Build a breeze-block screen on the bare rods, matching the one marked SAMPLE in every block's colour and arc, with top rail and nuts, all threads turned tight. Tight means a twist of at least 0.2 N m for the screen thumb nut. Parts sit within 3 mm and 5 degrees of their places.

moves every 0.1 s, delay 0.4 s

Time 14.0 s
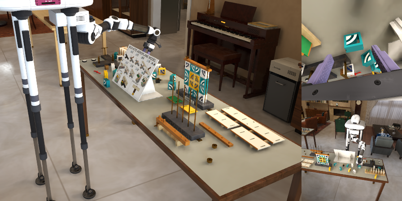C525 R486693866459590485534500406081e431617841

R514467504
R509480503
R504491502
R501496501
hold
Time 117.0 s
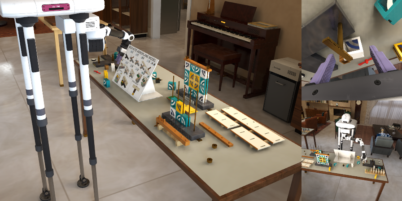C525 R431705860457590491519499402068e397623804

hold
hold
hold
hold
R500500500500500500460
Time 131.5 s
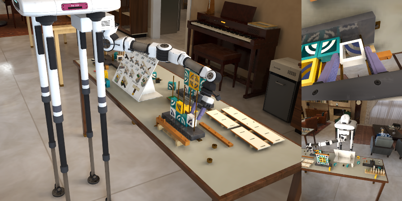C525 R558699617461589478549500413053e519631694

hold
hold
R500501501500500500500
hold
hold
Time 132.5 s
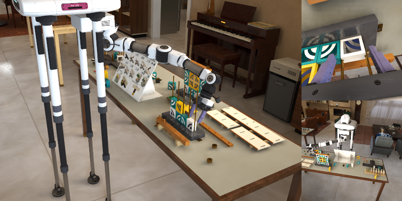C525 R558700617460589478549501413070e519632693

R510472517500502498500e507479517
R508467520500502497500
R506464521500502497500
R505456525500502496500
R503449528501503495500
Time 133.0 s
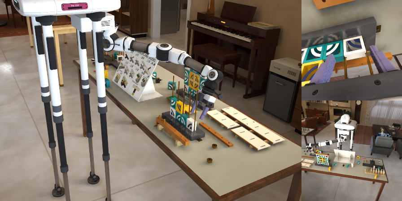C525 R562694622462590479548500412073e521626698

R503444531501504495500
R503444532501504495500
R504445533501504495500
R503446536501505495500
R504451541501506494500
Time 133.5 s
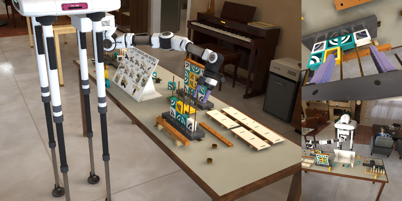C525 R565672634468593481544496410073e524610714

R505458548501506492500
R507469556502507491500
R508478561503508490500
R508489564503508490500e487492551
R508496565503508490500e486499553
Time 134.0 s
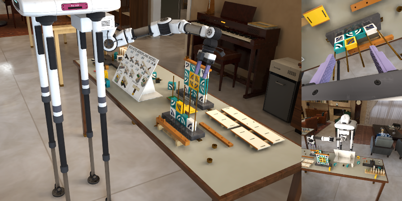C525 R567643655478596485535493406073e521594731

R508501566503508490500e483501552
R509501566504509490500e482506549
R508500566505509490500e481509547
R509500566505509490500
R508500564504508490500
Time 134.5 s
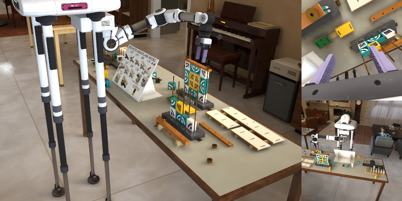C525 R571637684493599490521492403073e513589758

R507500560504507491500
R506500548504506493500
R505501535503505495500
R503501522502503497500
R502500514502501498500
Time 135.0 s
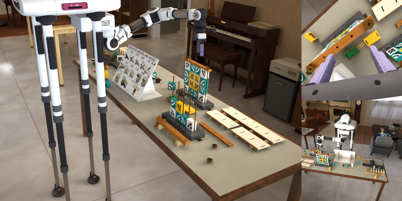C525 R575637716511599496505496400073e501591780

hold
R500500501
hold
hold
hold
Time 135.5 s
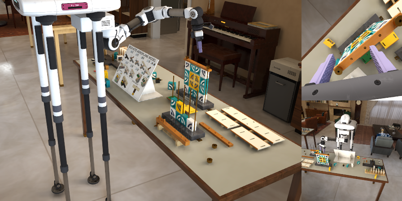C525 R577637731518598500499500400073e496591785

B500501500
B500503500
B500507500
B500511500
B500514500
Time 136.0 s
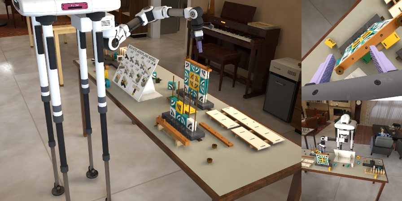C525 R577637731518598500499500400073e496591785

B500518500
B500521500
B500525500
B500528500
B500531500
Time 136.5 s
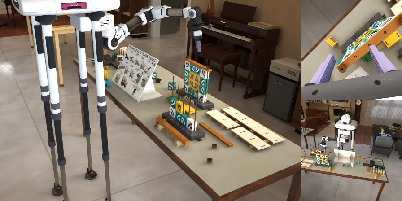C525 R575637735518598500499500400073e494591790

B500534500
B499536500
B499539500
B500541500
B500543500
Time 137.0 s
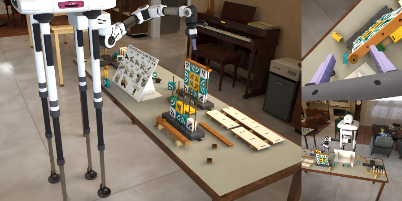C525 R568637747518598500499500400073e487591803

B500544501
B500546501
B500547500
B500548500
B500548500
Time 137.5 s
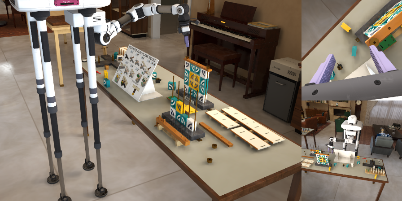C525 R558637764518598500499500400073e476591821

B500548500
B500548500
B500548500
B500547500
B500546500
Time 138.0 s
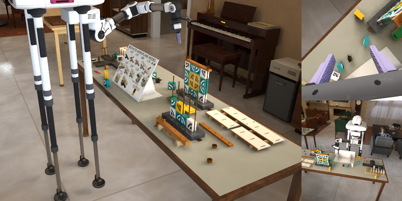C525 R546637785518598500499500400073e464591842

B500545500
B500544500
B500542500
B500539501
B500537501
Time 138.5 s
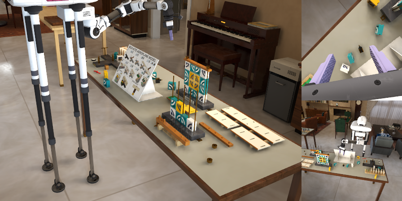C525 R534637806518598500499500400073e453591863

B500534500
B500532500
B500529500
B500526500
B500522500
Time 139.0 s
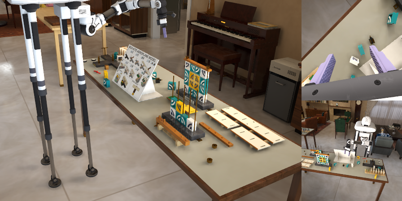C525 R524637824518598500500500400073e443591880

B500519500
B500515500
B500512500
B500508500
hold
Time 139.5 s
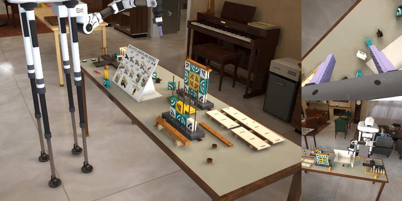C525 R518637836518598500500500400073e437591891

hold
hold
R498503504501502500508
R496506511502504501500
R494511519504508502500
